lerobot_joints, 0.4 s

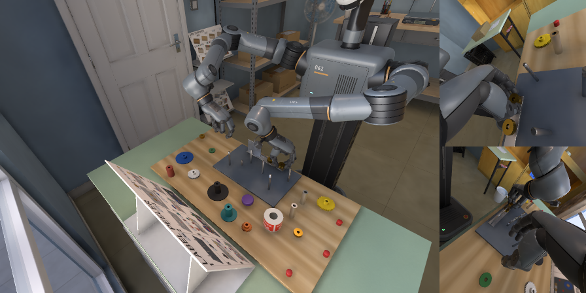R joints 89 83 -88 99 140 -70 -75, 527 -247 134, 0 0 -100, -15 99 0, 45, tips 17 16 124, 26 78 125, 6 78 124, -13 41 66. L joints 94 24 -89 91 115 -105 -148, 451 -3 47, 0 -1 -100, 62 -79 0, 18, tips 17 -29 123, 25 -65 125, 6 -64 124, -13 -42 57. Torso joints 605. Base. Camera 1032 288 662, -52 -57 -64, -70 71 -6
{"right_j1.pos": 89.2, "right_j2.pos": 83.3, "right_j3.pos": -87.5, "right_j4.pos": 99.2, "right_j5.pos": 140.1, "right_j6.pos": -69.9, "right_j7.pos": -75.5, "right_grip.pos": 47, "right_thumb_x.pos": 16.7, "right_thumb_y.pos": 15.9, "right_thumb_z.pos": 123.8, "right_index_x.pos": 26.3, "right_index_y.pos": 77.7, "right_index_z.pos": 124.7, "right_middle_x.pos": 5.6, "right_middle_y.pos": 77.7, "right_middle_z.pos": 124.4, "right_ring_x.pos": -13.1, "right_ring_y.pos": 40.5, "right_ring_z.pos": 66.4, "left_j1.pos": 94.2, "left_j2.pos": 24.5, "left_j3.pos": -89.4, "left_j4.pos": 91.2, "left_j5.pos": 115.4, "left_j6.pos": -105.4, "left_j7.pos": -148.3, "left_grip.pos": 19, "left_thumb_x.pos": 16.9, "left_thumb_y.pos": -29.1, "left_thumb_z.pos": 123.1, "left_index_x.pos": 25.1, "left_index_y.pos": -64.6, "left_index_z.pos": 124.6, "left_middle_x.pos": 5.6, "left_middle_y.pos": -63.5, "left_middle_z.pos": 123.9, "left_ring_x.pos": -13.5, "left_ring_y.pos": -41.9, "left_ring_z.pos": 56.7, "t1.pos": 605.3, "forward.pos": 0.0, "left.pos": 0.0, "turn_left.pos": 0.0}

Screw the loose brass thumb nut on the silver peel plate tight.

{"right_j1.pos": 89.1, "right_j2.pos": 83.3, "right_j3.pos": -87.5, "right_j4.pos": 99.2, "right_j5.pos": 140.2, "right_j6.pos": -69.8, "right_j7.pos": -75.6, "right_grip.pos": 47, "right_thumb_x.pos": 16.8, "right_thumb_y.pos": 15.7, "right_thumb_z.pos": 123.8, "right_index_x.pos": 26.8, "right_index_y.pos": 77.7, "right_index_z.pos": 124.7, "right_middle_x.pos": 5.6, "right_middle_y.pos": 77.7, "right_middle_z.pos": 124.4, "right_ring_x.pos": -13.3, "right_ring_y.pos": 40.0, "right_ring_z.pos": 65.7, "left_j1.pos": 95.0, "left_j2.pos": 23.7, "left_j3.pos": -90.4, "left_j4.pos": 93.4, "left_j5.pos": 111.6, "left_j6.pos": -106.4, "left_j7.pos": -155.1, "left_grip.pos": 23, "left_thumb_x.pos": 17.2, "left_thumb_y.pos": -26.6, "left_thumb_z.pos": 123.2, "left_index_x.pos": 25.2, "left_index_y.pos": -66.3, "left_index_z.pos": 124.6, "left_middle_x.pos": 5.6, "left_middle_y.pos": -65.6, "left_middle_z.pos": 124.1, "left_ring_x.pos": -13.5, "left_ring_y.pos": -41.1, "left_ring_z.pos": 57.6, "t1.pos": 606.1, "forward.pos": 0.0, "left.pos": 0.0, "turn_left.pos": 0.0}
